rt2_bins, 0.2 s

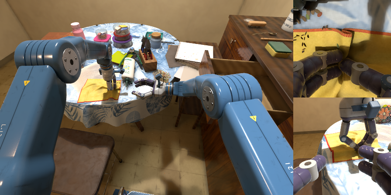R 635 137 838, 3 99 -14, 100 -3 0, 42, tips 0 -30 145, 12 29 147, -12 29 147. L 686 290 773, 4 1 -100, -99 -15 -4, 0, tips 0 6 140, 12 -7 143, -12 -7 143. Head 9 47. Camera 154 12 1320, 66 10 -74, 15 -99 0

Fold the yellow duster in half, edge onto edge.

0 128 128 128 128 128 128 171 128 128 128 128 128 128 128 128 128 128 128 128 128 128 128 255 128 127 129 128 129 128 128 128 128 128 128
